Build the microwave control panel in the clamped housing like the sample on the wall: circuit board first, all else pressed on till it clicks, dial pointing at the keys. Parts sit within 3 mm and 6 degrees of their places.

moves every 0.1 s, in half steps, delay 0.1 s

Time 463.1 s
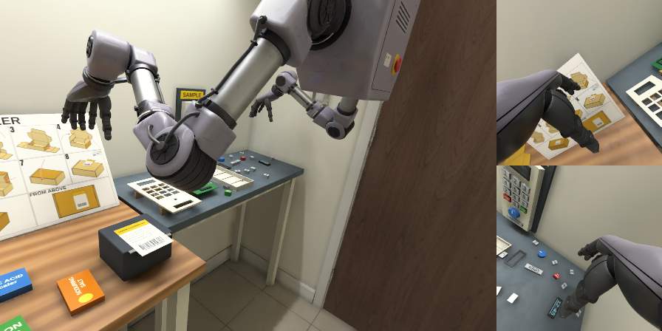C519 R523552576500600500422500562096t515488623i526605624m505606625r484606622l460602603e601542519 L405552420500600500578500438096t515512623i526395624m505394625r484394622l460398603e476542354

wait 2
Rr501490501l500498501
Rr504458494l505476507
Rr505436467l511447495
Rr504447447l512439468
Rr501475456l508459453
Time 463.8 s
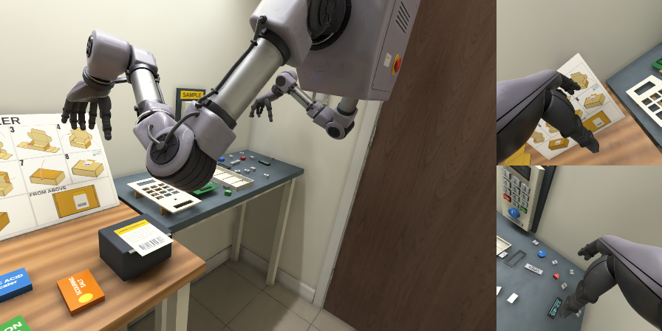C519 R523552576500600500422500562096t515488623i526605624m505606625r488552605l469563607e601542519 L405552420500600500578500438096t515512623i526395624m505394625r484394622l460398603e476542354

Rr500496477l502488464
Rr500499493l499501484
Rr500500495l500501494
R500506500t500503501i500497501m500496500l500500496 L512500496
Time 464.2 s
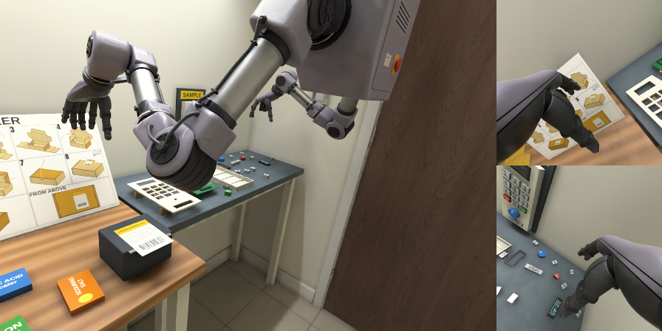C519 R523552576500600500422500562096t515488623i526605624m505606625r489539570l473538563e601542519 L405552420500600500578500438096t515512623i526395624m505394625r484394622l460398603e476542354

R500516500t500507501i499493501m500493500 L529500491
R502532499t500510501i499490501m500490500 L560506480
R502548499t500511501i499489500m500489500 L588514470
R501548497t500511500i499490500m500489500 L608534464
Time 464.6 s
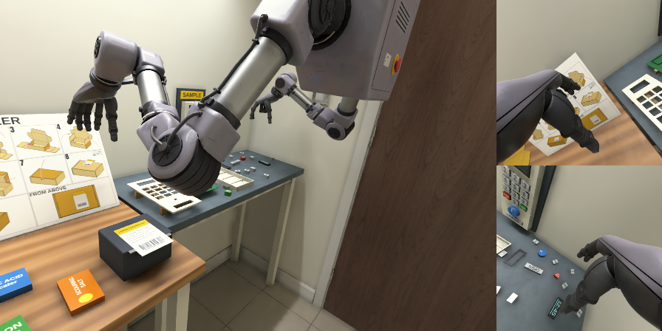C519 R523555576500600500422500562089t515494624i525598626m505600625r489540567l473538560e601543517 L412553418500600500578500438096t515512623i526395624m505394625r484394622l460398603e479541348

R499536498t500511500i499490500m500489500 L615560465
R500518500t500511500i499490500m500489500 L614578467
Rt500511500i499490500m500489500 L614588467
R503502501t500511500i499490500m500489500 L610588465
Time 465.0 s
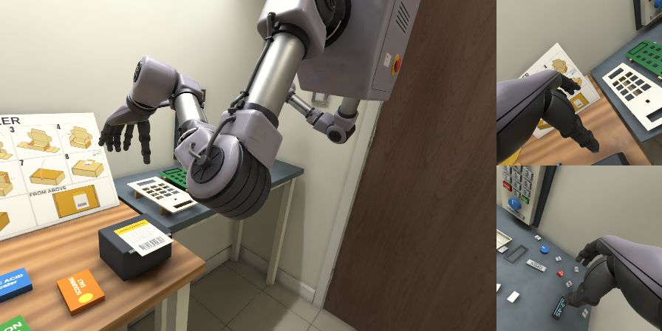C519 R523563576500600500422500562060t515509625i524584626m505584625r489540567l473538560e601546514 L439566409499600500578500438096t515512623i526395624m505394625r484394622l460398603e510542331

Rt500510500i499489500m500488500 L612590464
Rt500509500i499489500m500489500 L592572470
Rt500509500i499494500m500495500 L568552478
R497500499t500503500i500496500m500496500 L535528489
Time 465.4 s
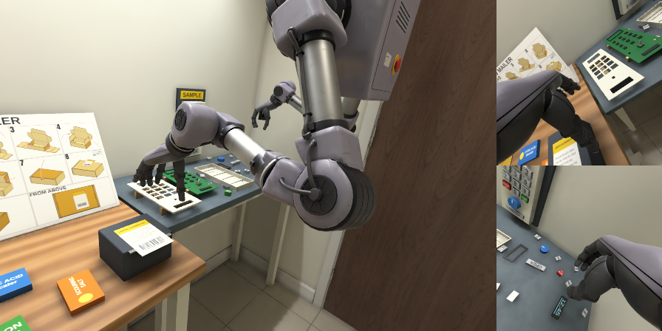C519 R523564576500600500422500562037t515520625i523572626m505572625r489540567l473538560e601546514 L459582403500600500578500438096t515512623i526395624m505394625r484394622l460398603e538541334

Rt500504500
Rt500502499i500496499m500497499r500500499
Rt500508498i500495499m500495499r500500497l500500498
Rt500501500i500500499m500500501r500500499l500499500
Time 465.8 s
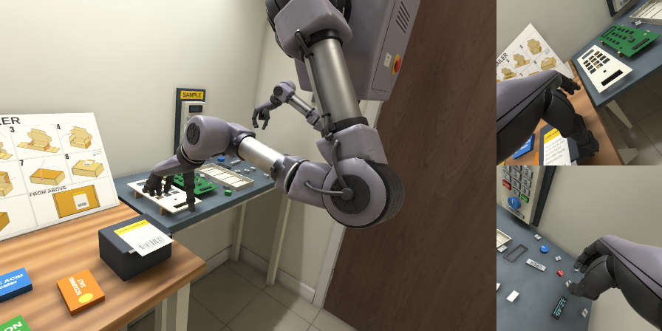C519 R523564576500600500422500562028t515525625i522568626m505568625r489540567l473538560e601546513 L463586401500600500578500438096t515512623i526395624m505394625r484394622l460398603e545540335

Ri500502500m500501500l500500501 L500500500 B499503502
Rl500500501 B497513506
Rm500501500r500500501 B494525512
B491537518
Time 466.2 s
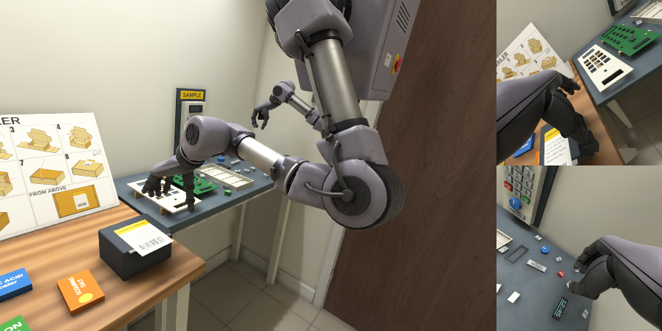C519 R521563574500600500421500562026t515526624i522568625m505567625r489540565l473537560e600546512 L463586399500600500579500438096t515512623i526395624m505394625r484394622l460398603e545540333

B488548523
B486555526
B484560529
B483562530
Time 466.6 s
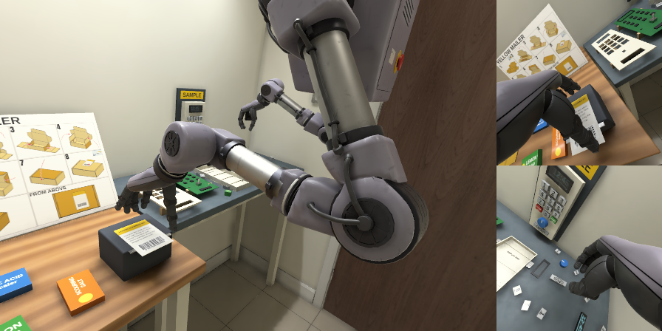C519 R503563553500600500418500557027t515526624i522568625m505568626r489540566l473537560e586546496 L456586375500600500583500444096t515512623i526395624m505394625r484394622l460398603e542540315

B484561529
B485557527
B487551525
B489542521
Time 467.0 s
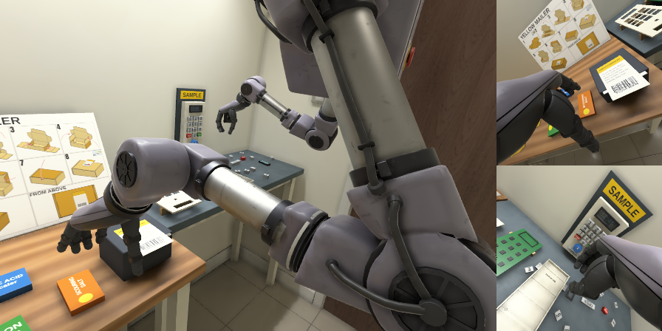C519 R481564522500600500413500549027t515526624i522568625m505568626r489540566l473537560e568546473 L450586340500600500587500451096t515512623i526395624m505394625r484394622l460398603e541540288

B492532516
B495521510
hold
hold
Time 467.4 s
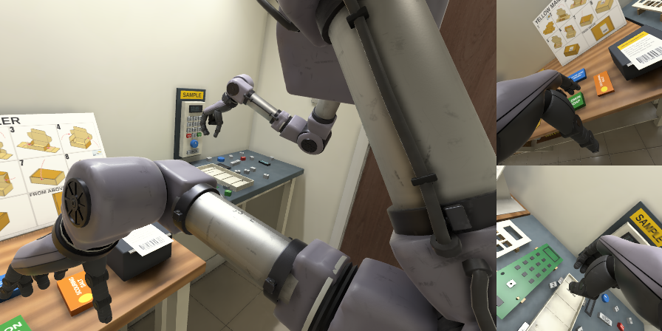C519 R470564503500600500411500545027t515526624i522568625m505568626r489540566l473537560e559546459 L448586320500600500590500455096t515512623i526395624m505394625r484394622l460398603e542540273

hold
hold
hold
hold
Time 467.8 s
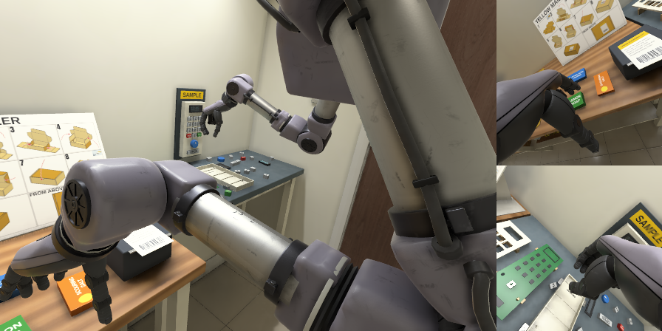C519 R470563504500600500411500545027t515526624i522568625m505568626r489540566l473537560e560546459 L448586321500600500590500455096t515512623i526395624m505394625r484394622l460398603e542540273

hold
R500496500 L500496500
R500484500e500484500 L500484500e500484500
R500466500e500466500 L500466500e500466500
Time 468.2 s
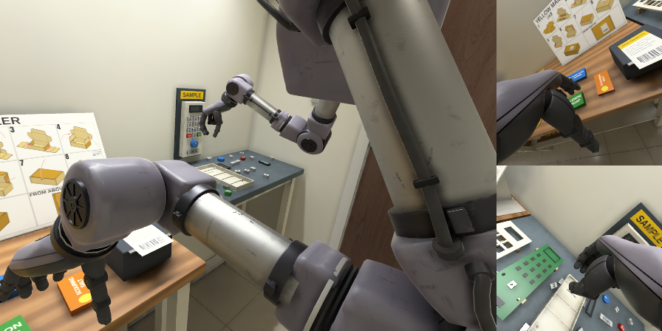C519 R470563504500600500411500545027t515526624i522568625m505568626r489540566l473537560e559546459 L448585321500600500590500455096t515512623i526395624m505394625r484394622l460398603e542540273

R500452500e499456503 L500454500e499456498
R500450500e499456503 L500450500e498456496
R500454500e499458503 L500454500e499458498
R500458500e500458500 L500458500e500458500
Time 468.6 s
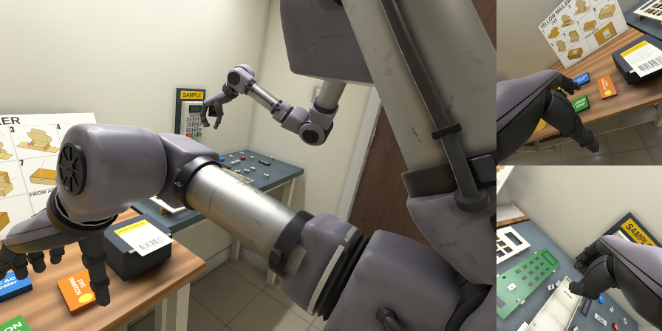C519 R470554504500600500411500545027t515526624i522568625m505568626r489540566l473537560e559537460 L448576321500600500590500455096t515512623i526395624m505394625r484394622l460398603e541532273

R500462500e501458497 L500462500e501458502
R500476500e501466493 L500476500e503464505
hold
hold
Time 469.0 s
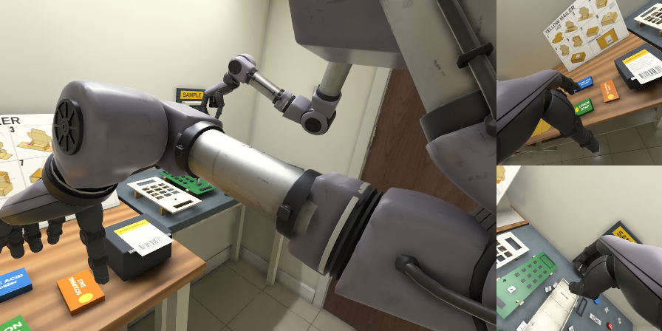C519 R470546504500600500411500545027t515526624i522568625m505568626r489540566l473537560e559529459 L448569321500600500590500455096t515512623i526395624m505394625r484394622l460398603e542523273

R500500500
hold
hold
R500516491500502500500
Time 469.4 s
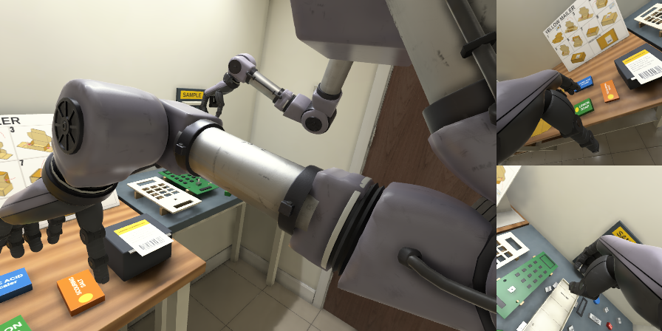C519 R470546504500600500411500545027t515526624i522568625m505568626r489540566l473537560e559529459 L448569321500600500590500455096t515512623i526395624m505394625r484394622l460398603e542523273

R498536479500504500500
R495564464500508500500
R492582455500512500500
R493592447500512500500
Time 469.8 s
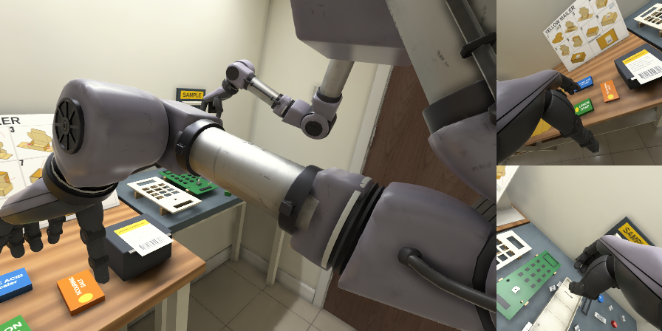C519 R470554500500600500412500548027t515526624i522568625m505568626r489540566l473537560e558533451 L448568321500600500590500455096t515512623i526395624m505394625r484394622l460398603e542523273

R494598445500512500500
R494596446502514499500
R494594449502514499500
R494592449500512500500
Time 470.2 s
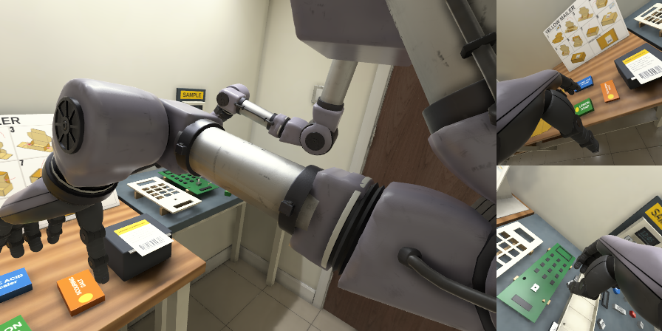C519 R468577487500600500418500557027t515526624i522568625m505568626r489540566l473537560e554541426 L448568321500600500590500455096t515512623i526395624m505394625r484394622l460398603e542523273

R494590449500512500500
R495572460501510502500
R497550472501506502500
R499528489
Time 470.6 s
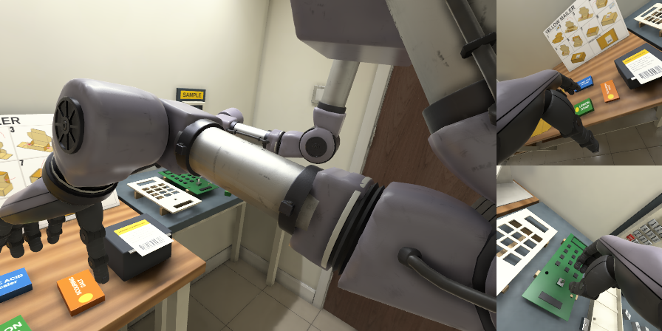C519 R467594477500600500422500563027t515526624i522568625m505568626r489540566l473537560e552542415 L448568321500600500590500455096t515512623i526395624m505394625r484394622l460398603e542523273

R498516496
hold
R500504500
hold
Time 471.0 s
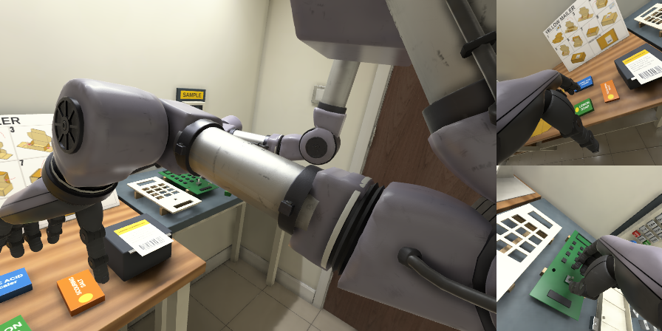C519 R466597476500600500423500564027t515526624i522568625m505568626r489540566l473537560e551542415 L448568321500600500590500455096t515512623i526395624m505394625r484394622l460398603e542523273

hold
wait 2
R501500502
hold
R501500502
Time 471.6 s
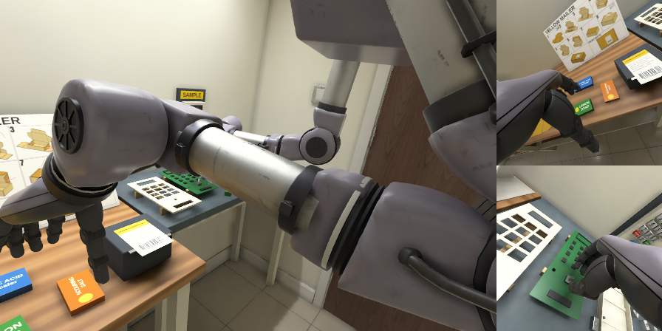C519 R466597477500600500423500564027t515526624i522568625m505568626r489540566l473537560e551542415 L448568321500600500590500455096t515512623i526395624m505394625r484394622l460398603e542523273

hold
hold
R497510499
R497522499
R497530499
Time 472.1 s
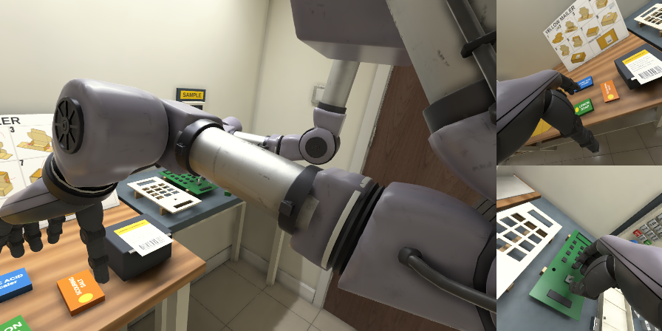C519 R466599477500600500423500564027t515526624i522568625m505568626r489540566l473537560e551542415 L448568321500600500590500455096t515512623i526395624m505394625r484394622l460398603e542523273

R500530500t500502500i500499500m500498500
R500524500t500506500i500496500m500494500
R500514500i499493500
R500506500t500505500i499491500m500494500
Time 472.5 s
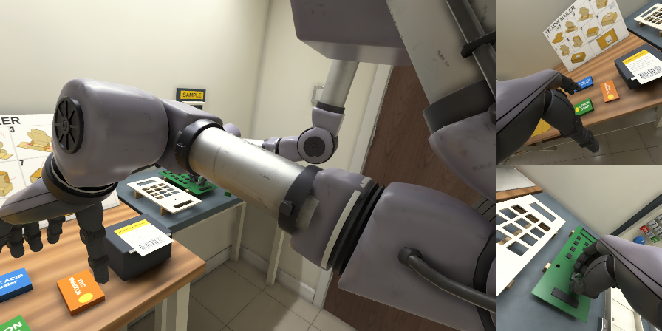C519 R466604477500600500423500564021t515529625i522566625m505564626r489540566l473537560e550542415 L448568321500600500590500455096t515512623i526395624m505394625r484394622l460398603e542523273

Rt500505500i500496500m500494500
Rt500499500i500496500
Rt500506498i500498499m500498498r500500499
Rt501512496i500495498m500496497r500500497l500500498
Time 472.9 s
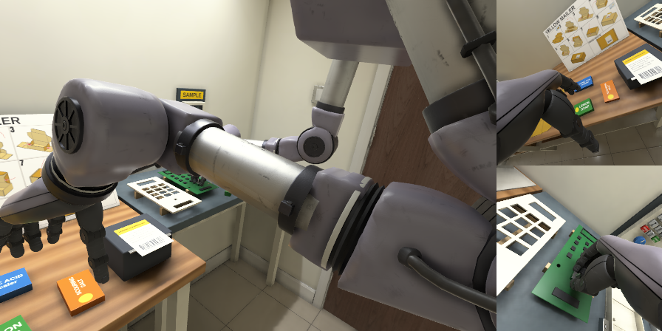C519 R466605477499600500423500564014t515531625i522560625m505559626r489540566l473537560e550542416 L448568321500600500590500455096t515512623i526395624m505394625r484394622l460398603e542523273

Rt501513496
Ri500495498m500495498r500500497l500500497
R499500498r500500497
Rl500500498
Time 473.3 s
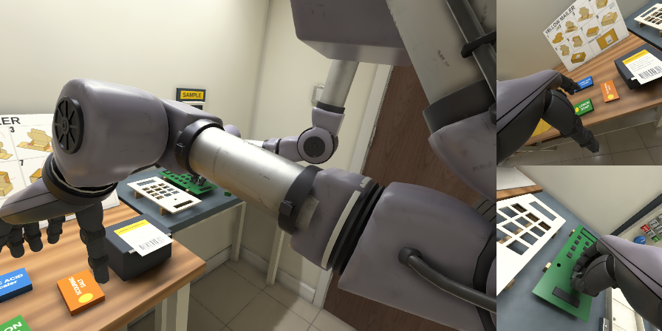C519 R466605477500600500423500564011t515533624i522560625m505560625r489540563l473537557e550542415 L448568321500600500590500455096t515512623i526395624m505394625r484394622l460398603e542523273

Rr500500497l500500498
hold
Rr500501497l500500498
R500492500
R500478500r500501498l500501498
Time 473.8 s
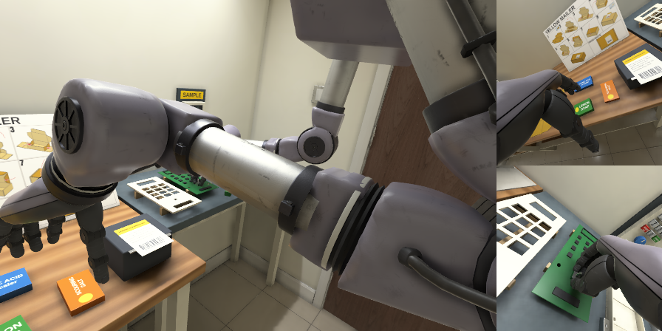C519 R466604476500600500423500564011t515534624i522560625m505560625r488541558l473537554e550542415 L448568321500600500590500455096t515512623i526395624m505394625r484394622l460398603e542523273

R508468507
R522468520501500502500r500501499l500501498
R544478540504500503500t501512496i499493498m500494497
R565490559504498503500t502514496i499492498m500493497r500501499l500501499
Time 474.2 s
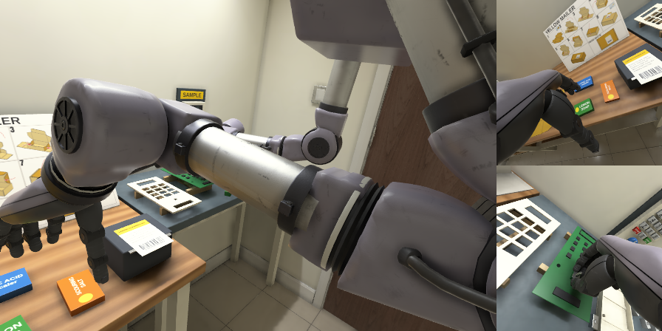C519 R469599479499600500423499564011t515534624i522561625m505560625r488541557l473539552e553542416 L448568321500600500590500455096t515512623i526395624m505394625r484394622l460398603e542523273

R579496569505498504500t502515495i499491497m500492496r500501499
R583498572505498504500m500492497r500501499l500501499
R582500570503500505500l500501499
R580504571503500505500
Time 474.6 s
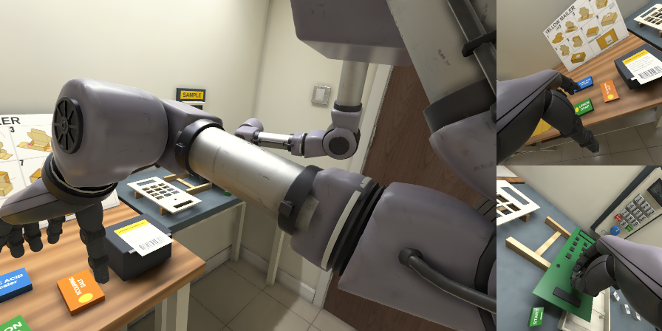C519 R486598494496600503422495563011t515534624i522560625m505560625r488543556l472540551e570539429 L448568321500600500590500455096t515512623i526395624m505394625r484394622l460398603e542523273

R571510562505498504500
R554514546
R529516525
R510514511501500502500
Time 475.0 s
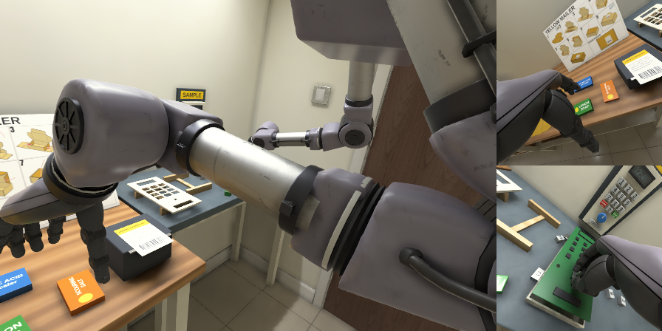C519 R500601506494600505422492562011t515534624i522560625m505560625r488543556l472540551e583532440 L448568321500600500590500455096t515512623i526395624m505394625r484394622l460398603e542523273

R501510502
R499508498
R500504500
hold
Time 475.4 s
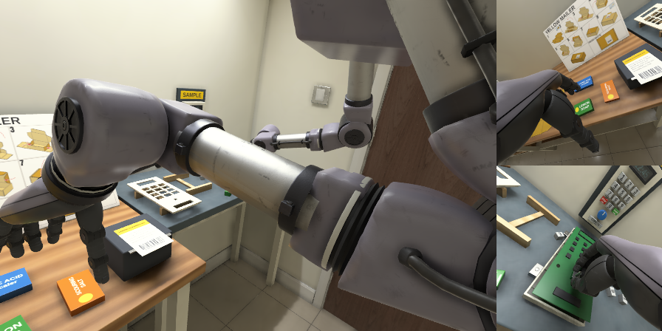C519 R500603506493600505422491562011t515534624i522560625m505560625r488543556l472540551e583532441 L448568321500600500590500455096t515512623i526395624m505394625r484394622l460398603e542523273

hold
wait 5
R497502499499502503500
R495506496497504506500
R496508497
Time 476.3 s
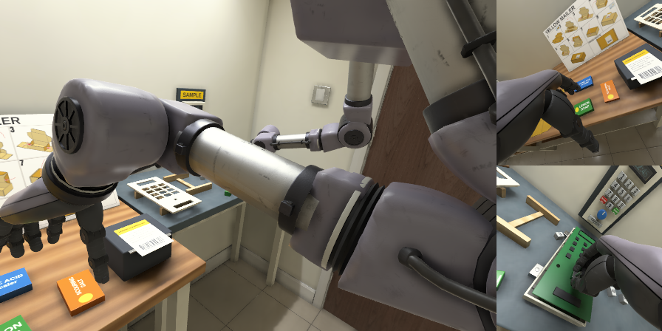C519 R500603506492600505423491563011t515534624i522560625m505560625r488543556l472540551e583532441 L448568321500600500590500455096t515512623i526395624m505394625r484394622l460398603e542523273

R499508498
R500506500
R500506500
R500508500
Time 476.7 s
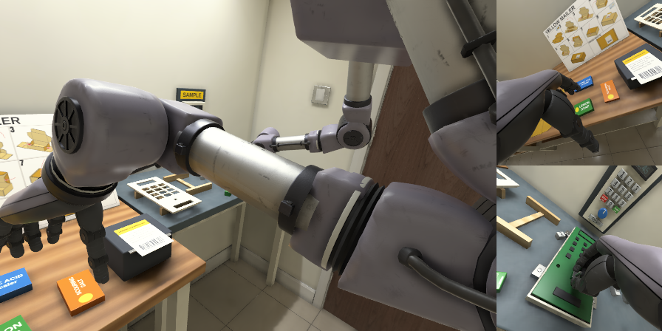C519 R499605506491600504423490563011t515534624i522560625m505560625r488543556l472540551e582533440 L448568321500600500590500455096t515512623i526395624m505394625r484394622l460398603e542523273

R500508500
R500508500
R501510502499500498500t501511497i499493498m500494497
R500510500t500504499i500498499m500498499
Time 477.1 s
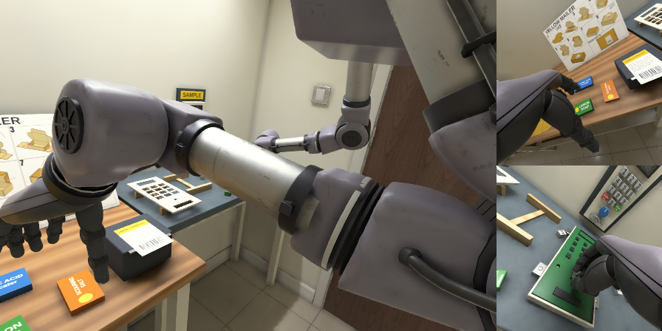C519 R499607506491600504423491563011t515534624i522560625m505560625r488543556l472540551e581533440 L448568321500600500590500455096t515512623i526395624m505394625r484394622l460398603e542523273

R498506501496500497500t500499500i500501500m500501500
R498504501
R499504503499500498500t500499500i500501500m500501500
Ri500501500m500501500
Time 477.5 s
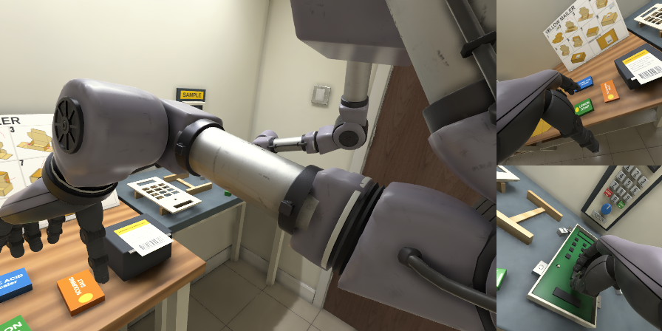C519 R499608506493600502423493563014t515532624i522562625m505561626r488543556l472540551e580534440 L448568321500600500590500455096t515512623i526395624m505394625r484394622l460398603e542523273

Rt500497500i500503500m500503500
hold
hold
R503486505m500502500r500498504l500498504
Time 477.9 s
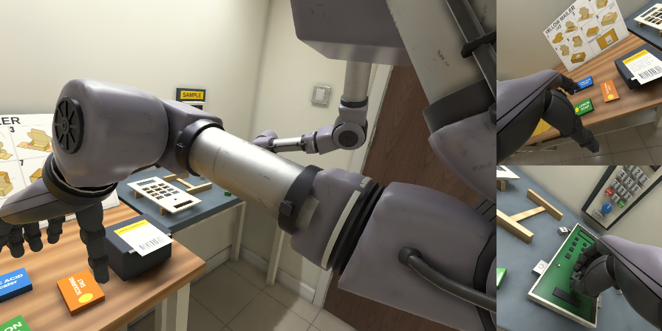C519 R499609506493600502423493563019t515530624i522564625m505564626r488543556l472540551e579534440 L448568321500600500590500455096t515512623i526395624m505394625r484394622l460398603e542523273

R508468519499502498500t500496500i500504500m500505500r500497506l500499504
R518444547500504496500t500492500i501507500m500508500r500497507l500499506
R526428575499506494500t500489500i501510500m500510499r500499506l500499505
R532438592499506494500t500488500i501511500m500511499r500500504l500499504
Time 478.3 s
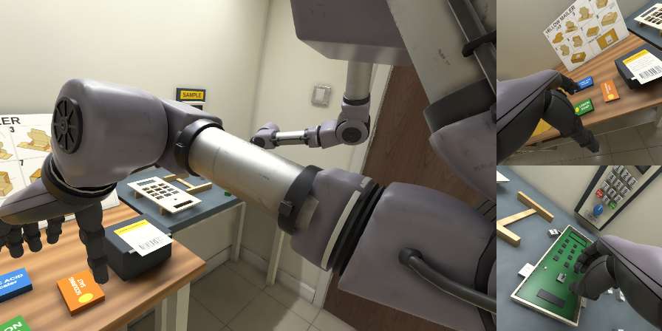C519 R502600513495600502424495565030t515524624i522569625m505570626r489539562l473539556e583531445 L448568321500600500590500455096t515512623i526395624m505394625r484394622l460398603e542523273

R533460593498506492500t500488500i501512500m500511500r500501503l500499503
R527482574497506495500t500488500i501512500m500511500
R519498549498504496500t500489500i501511500m500511500
R509504522t500489500i501511500m500511500
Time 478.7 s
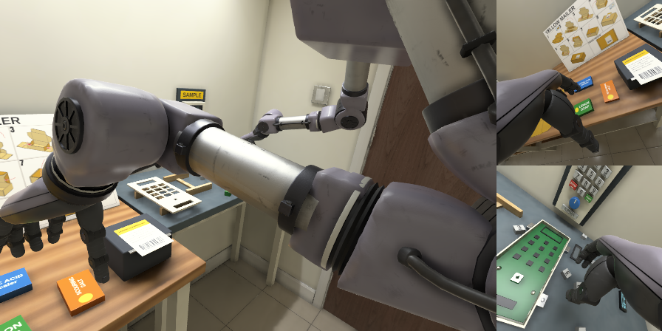C519 R509593530499600500427500568058t515510624i524584625m505583625r489540566l473538559e585522459 L448568321500600500590500455096t515512623i526395624m505394625r484394622l460398603e542523273

hold
R500500500
Ri500501500
hold
hold
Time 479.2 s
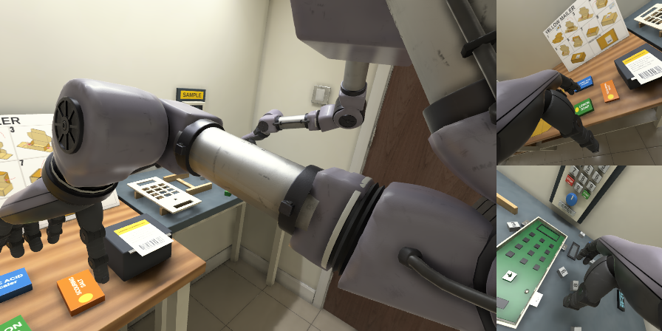C519 R509593532500600500427500568077t515501624i525593625m505592625r489540566l473538559e584522461 L448568321500600500590500455096t515512623i526395624m505394625r484394622l460398603e542523273

B500496500
B500486500
B499472500
B498459500
B498449500
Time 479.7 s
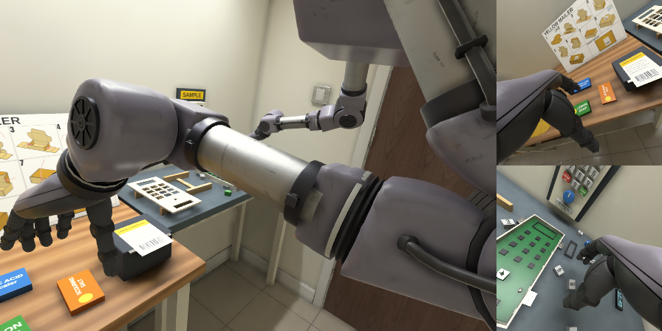C519 R513594538500600500427500569077t515501624i525593625m505592625r489540566l473538559e589522470 L451568327500600500590500455096t515512623i526395624m505394625r484394622l460398603e547523282

B498442500
B498439500
B498442500
B498447500
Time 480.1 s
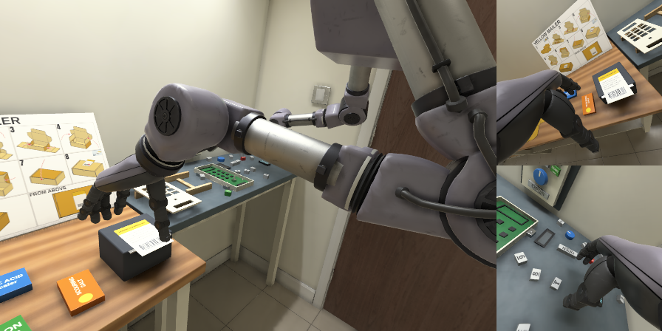C519 R523593558500600500427500569077t515501624i525593625m505592625r489540566l473538559e598522487 L462568347500600500590500455096t515512623i526395624m505394625r484394622l460398603e556523299

B498455499
B499467499
B500481500
hold
